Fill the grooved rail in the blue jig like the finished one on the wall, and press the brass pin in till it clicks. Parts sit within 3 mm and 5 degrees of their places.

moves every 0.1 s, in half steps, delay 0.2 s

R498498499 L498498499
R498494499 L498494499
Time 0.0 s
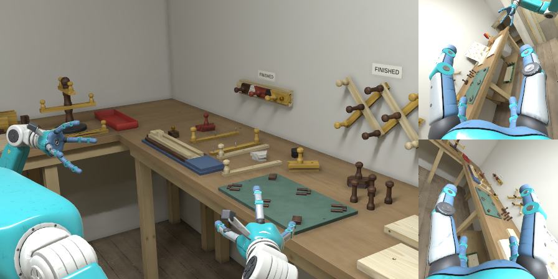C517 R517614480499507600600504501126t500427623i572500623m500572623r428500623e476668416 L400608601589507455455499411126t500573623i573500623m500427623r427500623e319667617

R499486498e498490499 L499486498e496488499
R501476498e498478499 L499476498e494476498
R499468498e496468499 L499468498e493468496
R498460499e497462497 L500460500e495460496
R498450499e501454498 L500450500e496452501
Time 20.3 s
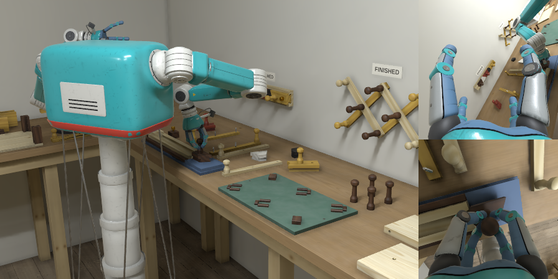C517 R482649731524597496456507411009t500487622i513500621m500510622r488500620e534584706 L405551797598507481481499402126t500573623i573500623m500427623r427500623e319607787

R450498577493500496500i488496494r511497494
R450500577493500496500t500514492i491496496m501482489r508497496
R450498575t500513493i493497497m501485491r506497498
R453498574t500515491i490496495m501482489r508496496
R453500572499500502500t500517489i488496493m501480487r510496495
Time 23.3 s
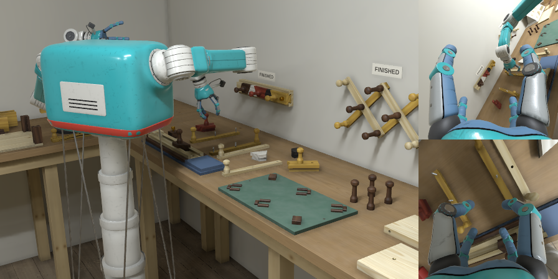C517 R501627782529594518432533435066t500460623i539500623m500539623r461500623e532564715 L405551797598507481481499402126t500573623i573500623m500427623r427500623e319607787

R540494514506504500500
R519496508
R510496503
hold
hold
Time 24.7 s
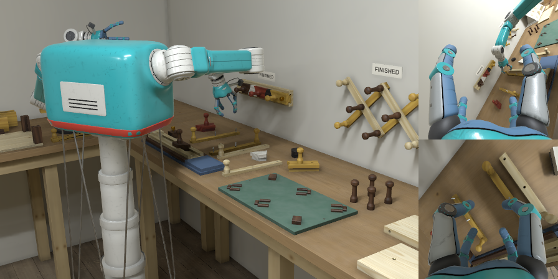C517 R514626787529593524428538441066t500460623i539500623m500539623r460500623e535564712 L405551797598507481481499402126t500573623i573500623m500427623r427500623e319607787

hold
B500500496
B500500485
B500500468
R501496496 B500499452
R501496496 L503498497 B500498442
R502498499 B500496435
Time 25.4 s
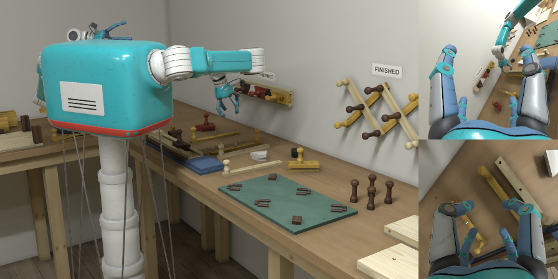C517 R519626781530593522425538446066t500460623i539500623m500539623r460500623e535564702 L411551798597507475475499403126t500573623i573500623m500427623r427500623e326607794

L502498501 B500495431
B500492434
B500490442
B500488453
B499486467
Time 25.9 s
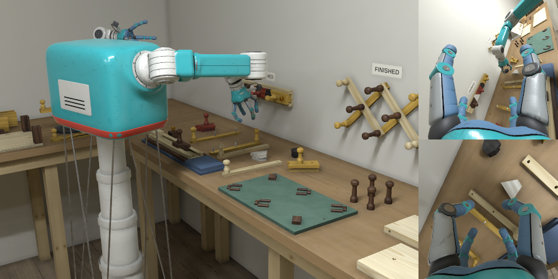C517 R536626753535593514414538466066t500460623i539500623m500539623r460500623e533564672 L435551795588507453453499412126t500573623i573500623m500427623r427500623e352607813

B498484485
R495496503 L494496500
hold
L497498497
R501498498
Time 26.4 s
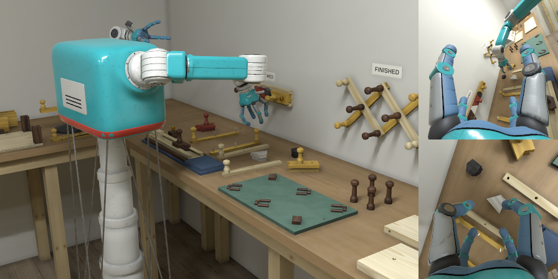C517 R541626744536593511411537473066t500460623i539500623m500539623r460500623e531564666 L444551794584507446446499416126t500573623i573500623m500427623r427500623e360607817

hold
hold
hold
R499522496 B500500500
R502552494
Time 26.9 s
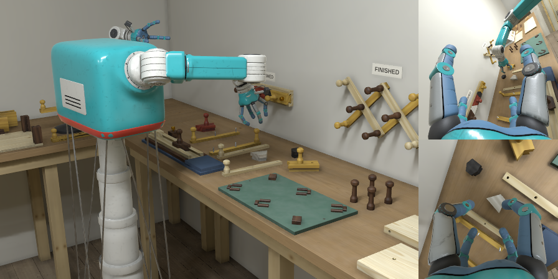C517 R541626743536593511411538473066t500460623i539500623m500539623r460500623e531564666 L444551794584507446446499416126t500573623i573500623m500427623r427500623e359607817

R504578493
R500582492
R498568491
R501546496
R501524498
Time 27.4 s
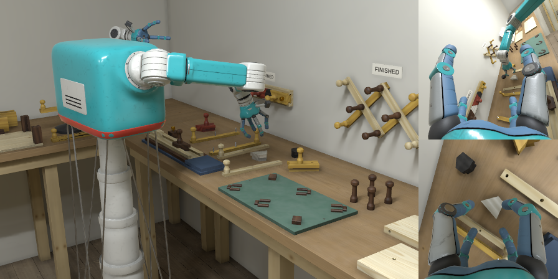C517 R541643742535593511411537473066t500460623i539500623m500539623r460500623e530574666 L444551794584507446446499416126t500573623i573500623m500427623r427500623e360607817

R499510498
hold
hold
hold
hold
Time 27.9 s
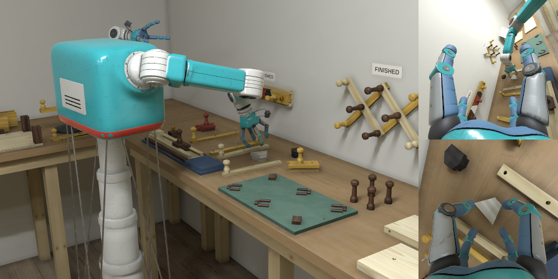C517 R541648742536593511411537473066t500460623i539500623m500539623r460500623e529577666 L444551794584507446446499416126t500573623i573500623m500427623r427500623e359607817

hold
R500496500
hold
hold
hold
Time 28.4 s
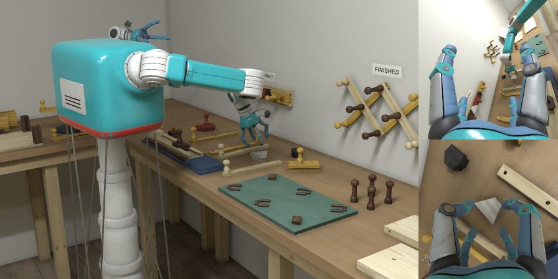C517 R541648742536593511411537473066t500460623i539500623m500539623r460500623e529576666 L444551794584507446446499416126t500573623i573500623m500427623r427500623e359607817

R502512501498500499500
R506530502
R510546503500502500500
R510550501
R508542500
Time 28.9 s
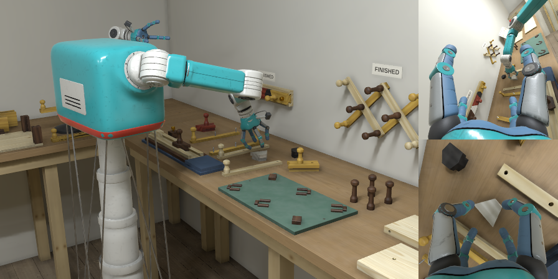C517 R542653742536593511411537473066t500460623i539500623m500539623r460500623e528580668 L444551794584507446446499416126t500573623i573500623m500427623r427500623e359607817

R506528500
R502514501
R500502500
hold
hold
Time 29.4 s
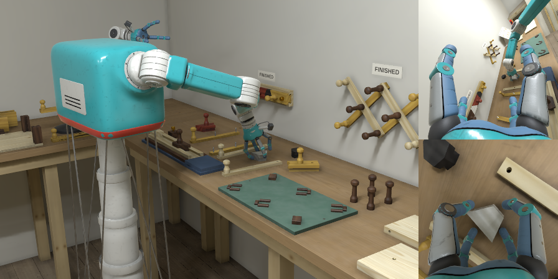C517 R544662743535593511411537473066t500460623i539500623m500539623r460500623e526584670 L444551794584507446446499416126t500573623i573500623m500427623r427500623e359607817

Ri493500500r506500500
Ri496500502r504500502
Ri496500502
Ri495500501r504500501
Ri493500500r506500500
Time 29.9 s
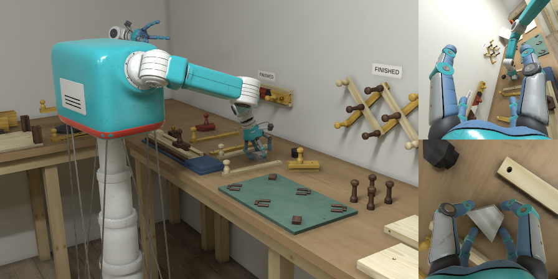C517 R544662743536593511411537473066t500460623i536500625m500539623r464500624e526584670 L444551794584507446446499416126t500573623i573500623m500427623r427500623e359607817

Ri493500499r506500500
Ri493500499r506500500
Ri493500499r506500500
Ri493500499r507500499
R498498499r507500499
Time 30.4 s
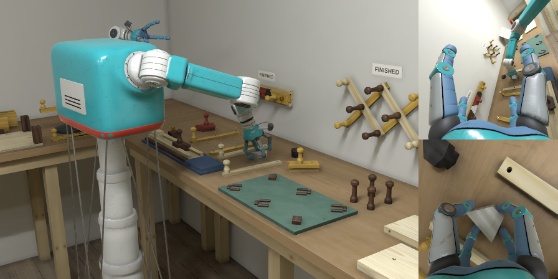C517 R544662743536593511411537473066t500460623i529500625m500539623r470500625e526584670 L444551794584507446446499416126t500573623i573500623m500427623r427500623e359607817

hold
hold
hold
hold
R498500499
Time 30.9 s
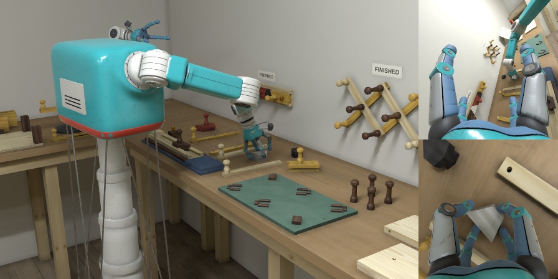C517 R544662743536593511411537474066t500460623i528500625m500539623r471500625e526584670 L444551794584507446446499416126t500573623i573500623m500427623r427500623e359607817

hold
hold
R498474499500492500500
R493452496500482500500
R471452485501464498500
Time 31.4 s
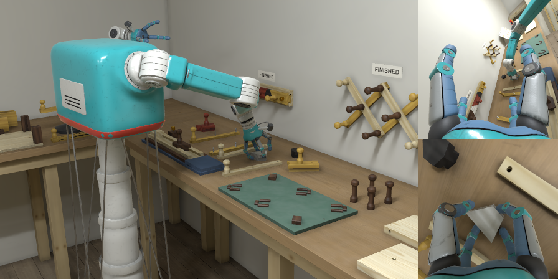C517 R544662743535593511411537473066t500460623i528500625m500539623r471500626e526583669 L444551794584507446446499416126t500573623i573500623m500427623r427500623e359607817

R442466472500446500500e523466451
R431478467500436500500e521468446
R432486469500432500500
R434492470500432500500
R436492470500432500500
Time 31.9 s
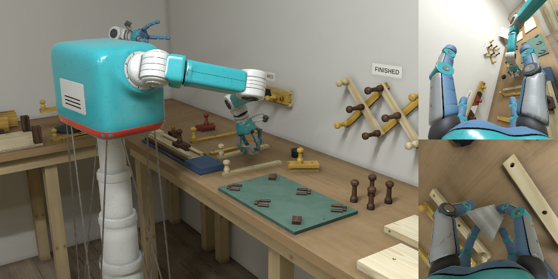C517 R532653737528593525432538437066t500460623i528500625m500539623r470500626e532575656 L444551794584507446446499416126t500573623i573500623m500427623r427500623e359607817

R440492471500432500500e507474469
R441494474499432502500
R439494473499430502500
R437496475500430500500
R432496475500432500500e503472503
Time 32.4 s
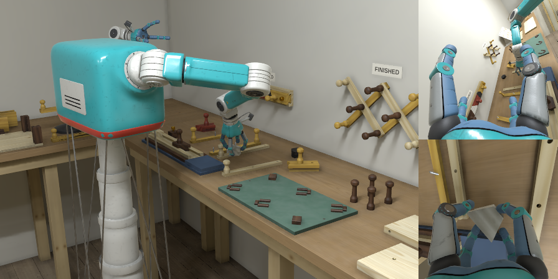C517 R514651730507593537484538409066t500460623i528500625m500539623r470500626e533569648 L444551794584507446446499416126t500573623i573500623m500427623r427500623e359607817

R428496476500432500500e502472513
R426498482500438500500
R426502488500446500500
R442504499498464499500
R460504507498482499500
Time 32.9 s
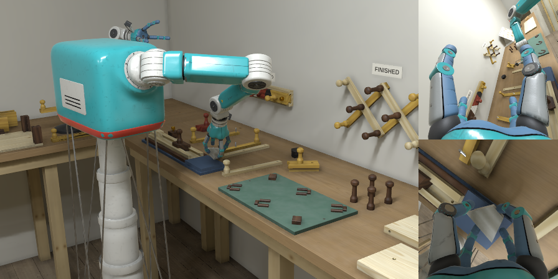C517 R495651723484593534539538416066t500460623i528500625m500539623r470500626e534564651 L444551794584507446446499416126t500573623i573500623m500427623r427500623e359607817

R477504508
R491502503
hold
R500498500
hold
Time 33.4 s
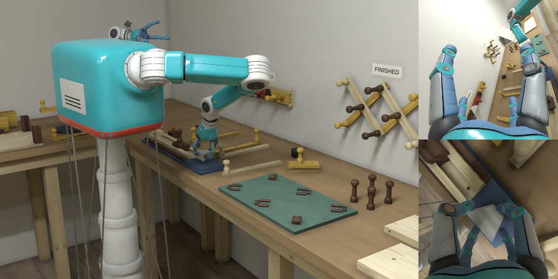C517 R487653724480593531550537422066t500460623i528500625m500539623r470500626e533566655 L444551794584507446446499416126t500573623i573500623m500427623r427500623e359607817

hold
R496504501503500503500
R493510502507502506500
R493512504507502506500
R493510504505500506500
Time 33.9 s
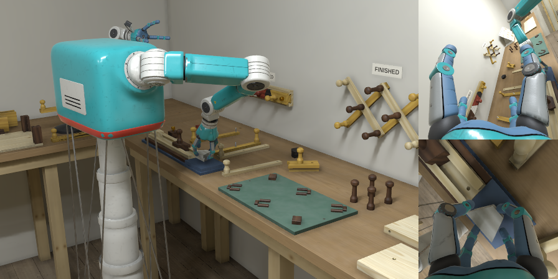C517 R486654725479592533549539422066t500460623i528500625m500539623r470500626e533568654 L444551794584507446446499416126t500573623i573500623m500427623r427500623e359607817

R489506509503500505500
R487504515
R486502519
R485500521
R482500526
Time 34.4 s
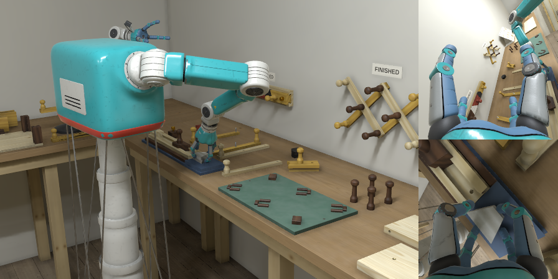C517 R484656727475590536547543423066t500460623i528500625m500539623r470500626e532571656 L444551794584507446446499416126t500573623i573500623m500427623r427500623e359607817

R480500532
R481500530e492506533
R485500523
R490500512
hold
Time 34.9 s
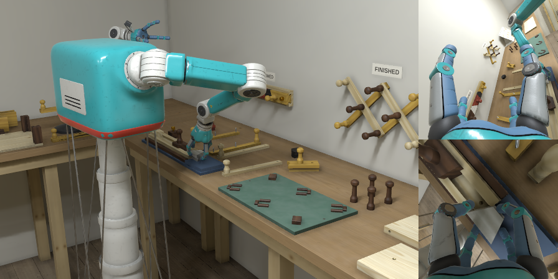C517 R480656735475590536547543423065t500460623i528500625m500539623r471500626e530573664 L444551794584507446446499416126t500573623i573500623m500427623r427500623e359607817

hold
Ri497500499r503500499 L509514513495498511500t500492500i491500500m500509500r509500500
Ri499500500m500499500r501500500 L519532527487494521500t500488500i488500500m500512500r512500500
Rt500498500i501500500m500502500r498500500 L530548540479490534500t500489500i489500500m500511500r511500500
R498494499t500497500i503500500m500503500r497500500 L536560548474484544500t500491499i489500499m500510499r510500499
